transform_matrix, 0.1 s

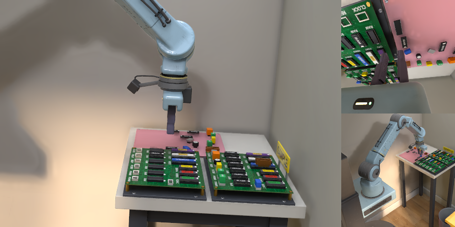R 653 128 66, 0 0 -100, -1 100 0, 21. Camera 630 -1143 416, 2 97 -24, 100 0 6
matrix: -1.000 -0.008 0.000 0.653 -0.008 1.000 0.000 0.128 0.000 0.000 -1.000 0.066; gripper: 0.021

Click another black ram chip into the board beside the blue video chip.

matrix: -1.000 -0.007 0.000 0.661 -0.007 1.000 0.000 0.150 0.000 0.000 -1.000 0.047; gripper: 0.022
